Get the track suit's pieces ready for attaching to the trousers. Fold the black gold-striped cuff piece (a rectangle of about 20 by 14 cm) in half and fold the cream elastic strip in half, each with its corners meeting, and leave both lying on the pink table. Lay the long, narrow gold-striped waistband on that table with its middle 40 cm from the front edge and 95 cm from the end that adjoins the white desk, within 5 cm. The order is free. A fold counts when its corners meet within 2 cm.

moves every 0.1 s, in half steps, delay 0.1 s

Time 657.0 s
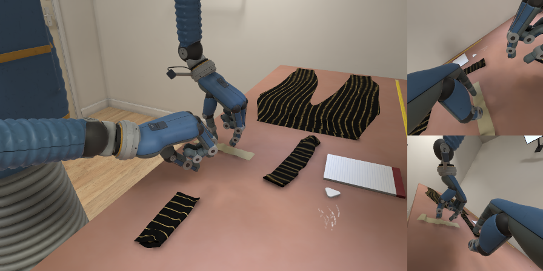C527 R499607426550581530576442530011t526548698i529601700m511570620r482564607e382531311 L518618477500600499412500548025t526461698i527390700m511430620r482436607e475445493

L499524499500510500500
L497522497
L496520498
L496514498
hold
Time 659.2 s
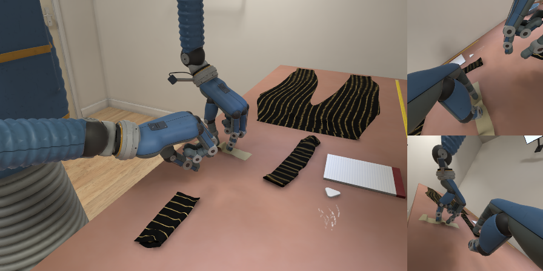C527 R499607426550581530576442530011t526548698i529601700m511570620r482564607e383531311 L519622476501600499415501552016t526460698i529405701m511430620r482436607e477450495

Li502511499
Li501509499
Lt500494499m500500499r500500499
Lt501491498i501508497m500500496r500499496
Lt502487498i502510497m500501495r500500495
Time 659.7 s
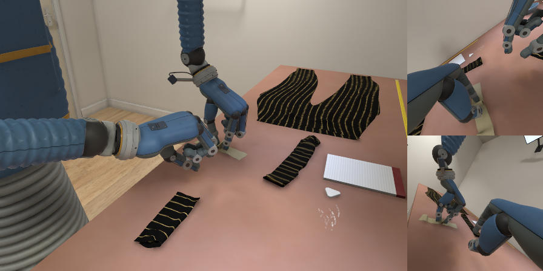C527 R499607426550581530576442530011t526548698i529601700m511570620r482564607e383531311 L519623476500600499415500552008t526457698i531417700m511430620r482436607e477450495

Lt502488498i502511496m500501495r500500495
Lm500500495r500500495
Lt501491498i501508497m500500495r500500495
Lm500500495r500499495
Lm500500495r500499496
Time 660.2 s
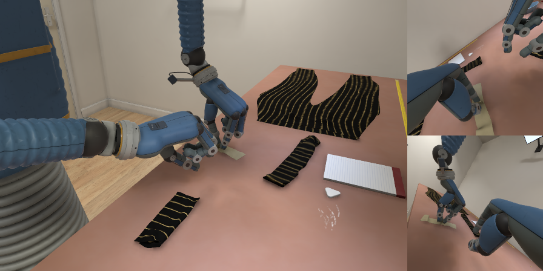C527 R499607426550581530576442530011t526548698i529601700m511570620r482564607e383531311 L518623477499600500415499552000t527449696i532423698m511431611r482435598e477450495

Lt501491498m500500495r500499496
Lm500500495r500499496
Lm500499496r500499497
L497502500r499498498
L500488497497500494500i501509497m500498498r499498498
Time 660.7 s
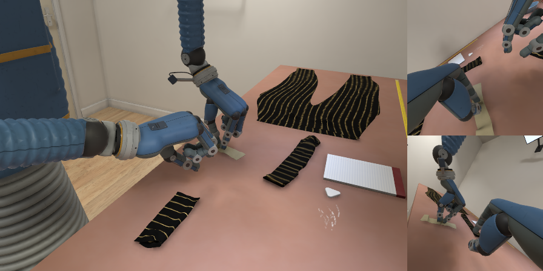C527 R499607426550581530576442530011t526548698i529601700m511570620r482564607e383531311 L518623476499600500415499552000t526449696i532424698m511430604r482433592e477450495

L504468496495500488500m500498498
L512440492489500483500t501489498r500499499
L516416488488500478500
L517402487487500477500
L519400485485500475500t501488497
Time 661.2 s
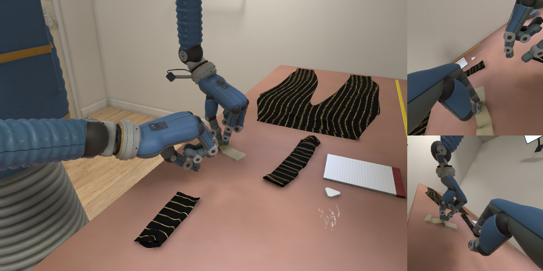C527 R499607426550581530576442530011t526548698i529601700m511570620r482564607e383531311 L520617475506600496415507552000t527449697i532425698m511428601r481431590e476446496

L520404487483500472500
L522408485479500468500
L522412485477500467500
L520416487477500467500e504502534
L517428487480500470500
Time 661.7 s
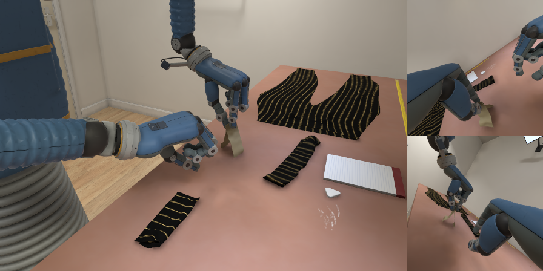C527 R499607426550581530576442530011t526548698i529601700m511570620r482564607e382531311 L525599472524596485418528550000t527449697i532425698m511428601r481431590e473439501

L515442489484500477500
L509464492489500485500
hold
hold
hold
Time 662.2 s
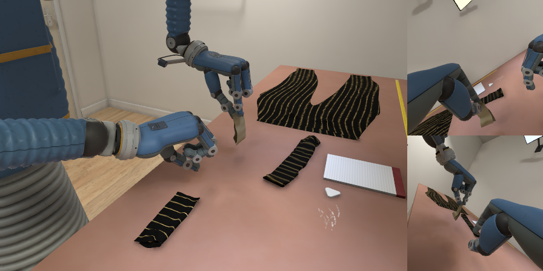C527 R499607426550581530576442530011t526548698i529601700m511570620r482564607e382531311 L529589470538590477423544547000t527449697i532425698m511428601r481431590e473438505

L497496500499500499500
hold
hold
hold
hold
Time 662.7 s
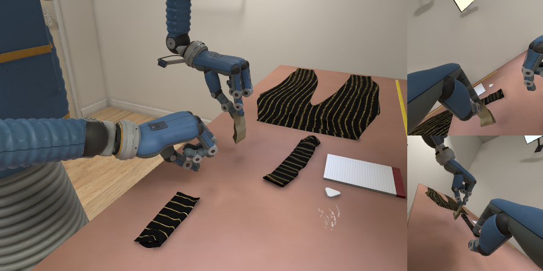C527 R499607426550581530576442530011t526548698i529601700m511570620r482564607e382531311 L529589470539589476424546546000t527449697i532425698m511428601r481431590e473439506

hold
hold
hold
hold
hold
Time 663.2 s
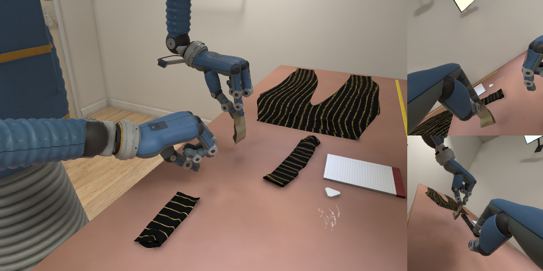C527 R499607426550581530576442530011t526548698i529601700m511570620r482564607e382531311 L529589470539589476424546546000t527449697i532425698m511428601r481431590e474439506

hold
hold
hold
hold
hold
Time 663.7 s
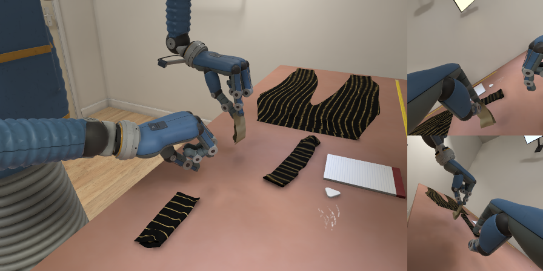C527 R499607426550581530576442530011t526548698i529601700m511570620r482564607e382531311 L530589470539589476424546546000t527449697i532425698m511428601r481431590e473439506

hold
hold
hold
hold
hold
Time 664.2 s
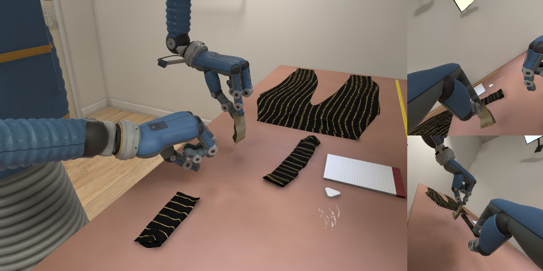C527 R499607426550581530576442530011t526548698i529601700m511570620r482564607e382531311 L530589470539589476424546546000t527449697i532425698m511428601r481431590e473439506

hold
hold
hold
hold
hold
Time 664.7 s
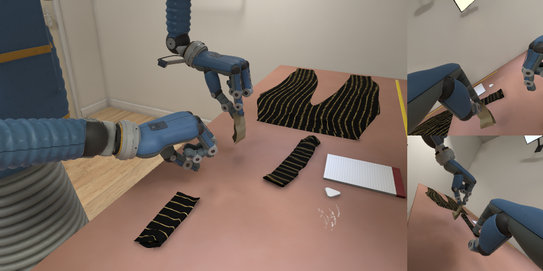C527 R499607426550581530576442530011t526548698i529601700m511570620r482564607e382531311 L530589470539589476424546546000t527449697i532425698m511428601r481431590e473439506

hold
hold
hold
hold
hold
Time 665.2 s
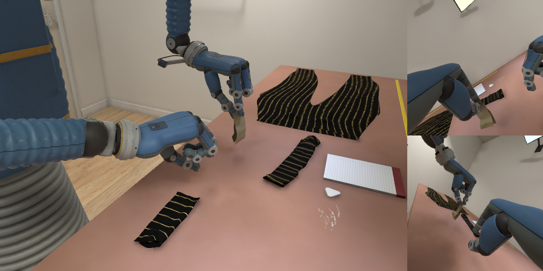C527 R499607426550581530576442530011t526548698i529601700m511570620r482564607e382531311 L530589470539589476424546546000t527449697i532425698m511428601r481431590e474439506

hold
hold
hold
hold
hold
hold
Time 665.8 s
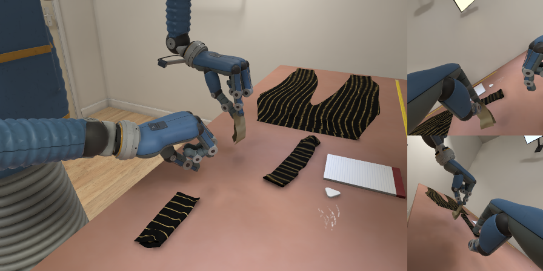C527 R499607426550581530576442530011t526548698i529601700m511570620r482564607e382531311 L530589470539589476424546546000t527449697i532425698m511428601r481431590e474439506

L496508498499500496500
L496520498496500493500
L493534501495500488500
L490540504493500487500
L480542511492500488500
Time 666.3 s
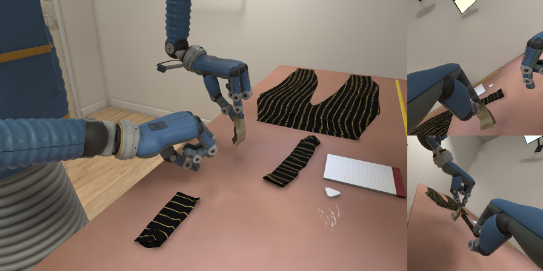C527 R499607426550581530576442530011t526548698i529601700m511570620r482564607e382531311 L529592470541587474425549545000t527449697i532425698m511428601r481431590e476443506

L468540519493500490500
L457542527493500490500
L449544531495500491500
L445548535495500491500
L443550536495500491500
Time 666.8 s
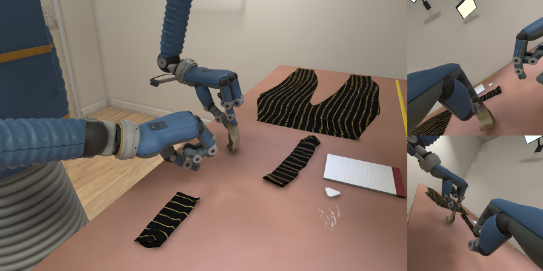C527 R499607426550581530576442530011t526548698i529601700m511570620r482564607e382531311 L525599473547583471429555543000t526449697i532425698m511428601r481431590e482457509

L442552537495502491500
L442552537495502491500
L442550537493502493500
L442548537493500493500
L446540533495500494500
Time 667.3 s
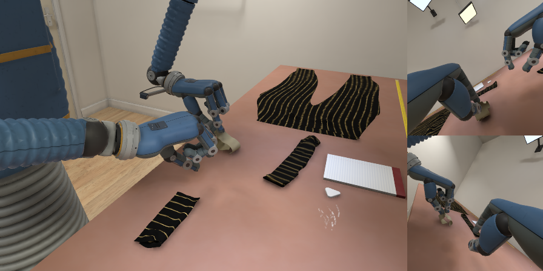C527 R499607426550581530576442530011t526548698i529601700m511570620r482564607e382531311 L515609480552580469432561542000t527449697i532425698m511428601r481431590e487475514

L451534529496500496500
L455528525496500496500e503560541
L457524524e498552562
L459520524497500497500e494546585
L462516524497502497500e490540586
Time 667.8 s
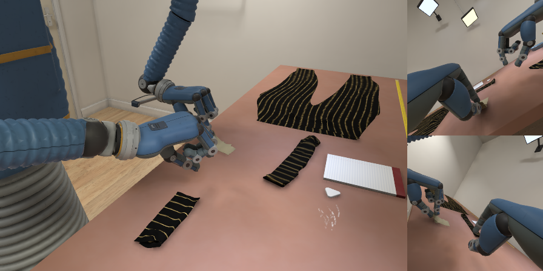C527 R499607426550581530576442530011t526548698i529601700m511570620r482564607e383531311 L505616486555576466435564539000t526449697i532425698m511428601r481431590e488490521

L472510517e492524568
L484504509499502499500
hold
hold
hold
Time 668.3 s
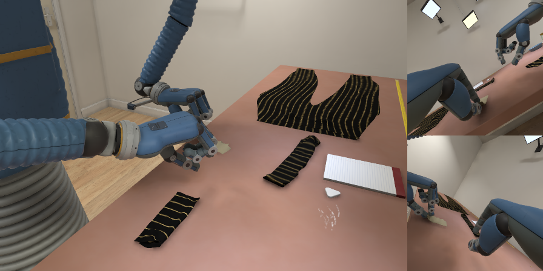C527 R499607426550581530576442530011t526548698i529601700m511570620r482564607e382531311 L502618488556575465436566539000t526449697i532425698m511428601r481431590e486495532

hold
R506496516501498501500
R519498535501494501500 L497498500
R540498567506488503500
R556498593507482505500 L497498500
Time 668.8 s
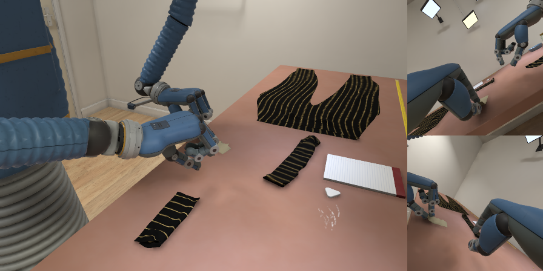C527 R500607428549581531576443531011t526548698i529601700m511570620r482564607e384531312 L501618488556575465436566539000t526449697i532425698m511428601r481431590e486495533

R569496610508478503500
R573496620510476505500e564532607
R573496620510478502500
R571494617511478503500
R566494613510480502500
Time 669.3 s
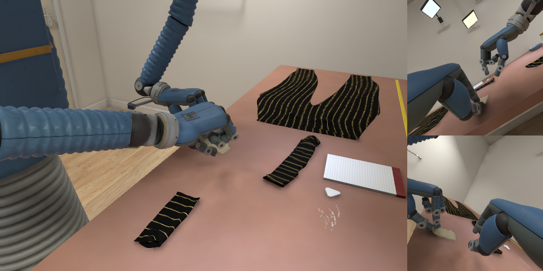C527 R513608450540581542573444539011t526548698i529601700m511570620r482564607e395533328 L502618488556575465436566539000t526449697i532425698m511428601r481431590e486495533

R564496610510482502500
R556500601508484500500
R545508592508486500500
R530514576
R516522564
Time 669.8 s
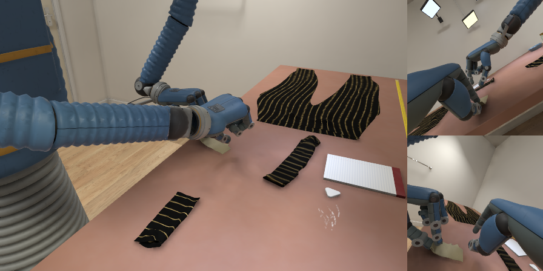C527 R524608470531580552569444546011t526548698i529601700m511570620r482564607e403540350 L501618488556575465436566539000t526449697i532425698m511428601r481431590e486495533

R504528554
R498532548
R494532544
R494530538
R495520527
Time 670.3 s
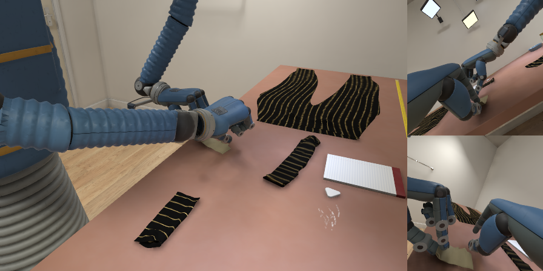C527 R526614481531579553568443546011t526548698i529601700m511570620r482564607e404547364 L501618488556575465436566539000t526449697i532425698m511428601r481431590e486495533

hold
hold
hold
hold
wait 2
R497494500
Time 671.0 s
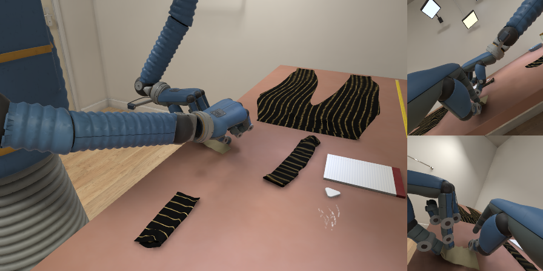C527 R526617483532579553568442545011t526548698i529601700m511570620r482564607e403551368 L501618488556575465436566539000t526449697i532425698m511428601r481431590e486495532

hold
hold
R497500503
R497506506
R495512507
R496514504
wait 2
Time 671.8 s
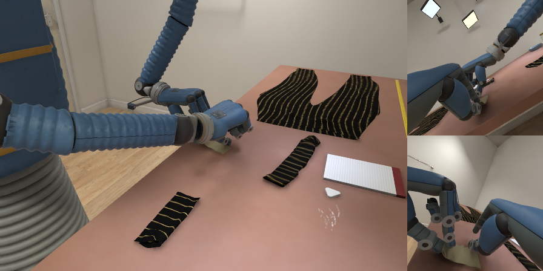C527 R526619484532579553568442546011t526548698i529601700m511570620r482564607e402552370 L501618488556575465436566539000t526449697i532425698m511428601r481431590e486495533

hold
hold
R502498496
R505498490
R509498486t500499500
R511496482
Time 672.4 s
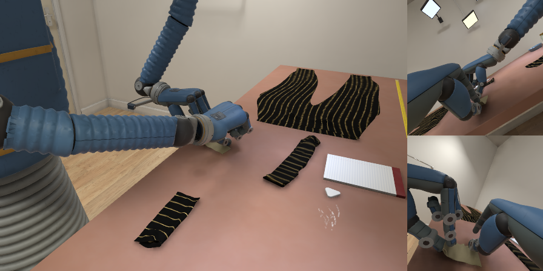C527 R526620484532579553568442545010t527550698i529601700m511570620r482564607e402553370 L501618488556575465436566539000t526449697i532425698m511428601r481431590e486495532

R511496482t499498500
R509494483t499497500
R508496482
R505496482
R503496486t499498501
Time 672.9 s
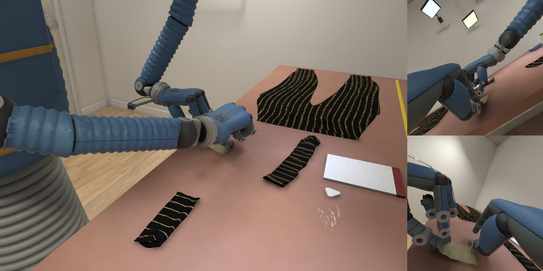C527 R528620481531579553568442546010t527550697i529601700m511570620r482564607e402553371 L501618488556575465436566539000t526449697i532425698m511428601r481431590e486495533

hold
Rt498497501
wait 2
L497496500500496500500e498500513
Rt498496500 L497496500500494500500e495502530
L497496497500488500500e491510538
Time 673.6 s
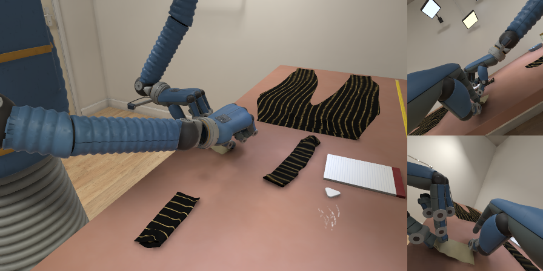C527 R529620479532579553568442545010t527550698i529601700m511570620r482564607e402553371 L502618488556575465436566539000t526449697i532425698m511428601r481431590e486495533

L497496497500484500500e491510544
Rt498496501 L496496496500480500500
R497496497 L496496498500476500500
Rt498496501 L494496497500478500500
L497496497500480500500
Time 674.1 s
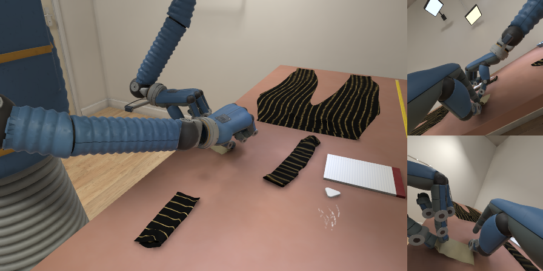C527 R529620479532579553568442545010t527549698i529601700m511570620r482564607e402553370 L502618488559576472432566532000t526449697i532425698m511428601r481431590e485498539

L497496497499484499500
L497496497500488500500
L497496500
hold
hold
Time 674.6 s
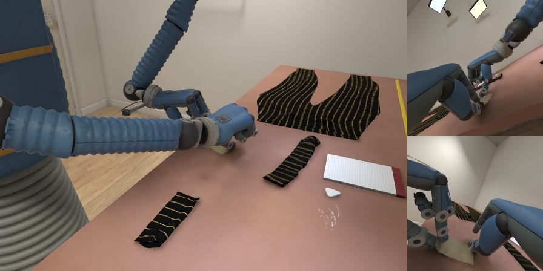C527 R529619479532579553568442545011t527549698i529601700m511570620r482564607e402553370 L502618488562575478428566524000t526449697i532425698m511428601r481431590e485501540

Rt497496501
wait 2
R497494500
R497492500
R497488500
R497486497
R497480497t499497501
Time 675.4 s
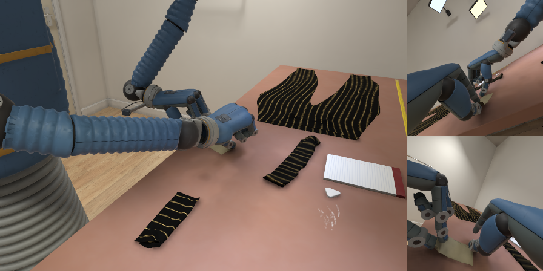C527 R529619479532579553568442545012t525548698i529601700m511570620r482564607e402553370 L502618488562576479428565524000t526449697i532425698m511428601r481431590e485501540

R497474497t500499501
R500462497t502502500
R503456492t502503499
R514452476t502503499
R524456456
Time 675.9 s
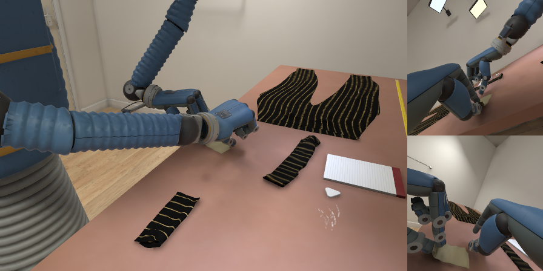C527 R530615479532579553568442545012t526547699i529601700m511570620r482564607e403550367 L502618488562576479428565524000t526449697i532425698m511428601r481431590e485501540

R536464436
R542466428
R541472432
R533476442
R521482461
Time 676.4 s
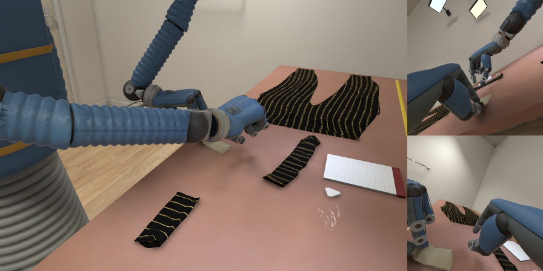C527 R535609470532579552568442546011t527548698i529601700m511570620r482564607e405545364 L502618488562576479428565524000t526449697i532425698m511428601r481431590e485501540

hold
hold
hold
hold
hold
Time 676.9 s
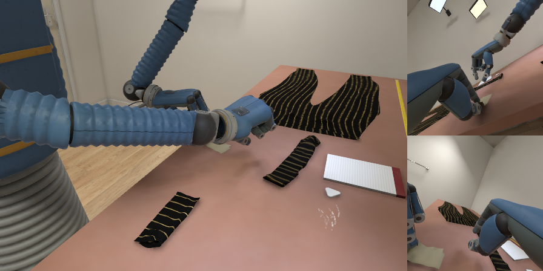C527 R539607464531579553568442546011t527548698i529601700m511570620r482564607e406543364 L502618489562576479428565524000t526449697i532425698m511428601r481431590e485501540

L496494498t501489498i501505498m500500502r500501501
L496492498t500493499i499494501m500502508r500503507
L494490500t500497500i497482502m500499511r500500511
L494488500t500499500i497479503m500501514r501503513
L494488500i497478502m500501511r501502510e494498520
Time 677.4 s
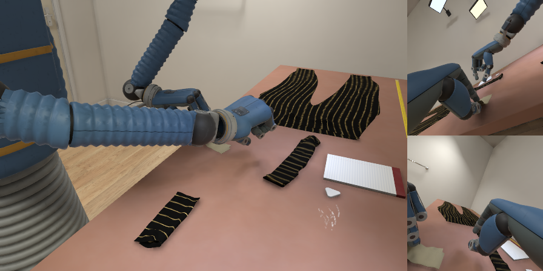C527 R540607464532579553568442545011t527548698i529601700m511570620r482564607e406543364 L501618488562576479428565524000t526446697i530415700m511428611r481433599e485501540

L493488501i499491500e490500531
L487488504e489502538
L481488506e487504542
L476488506e486508543
L474488508e484510545
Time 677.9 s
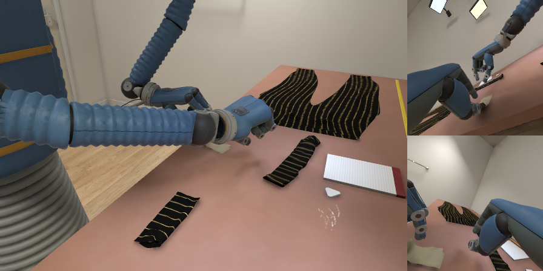C527 R539607464532579553568442545011t527548698i529601700m511570620r482564607e406543364 L500616489562576479428565524006t526448698i529402700m511430619r482435606e484500545

L473488509e484508545
L474482510e481504547
L477470516e473490568
L479454522e464472591
L482438530e444458622
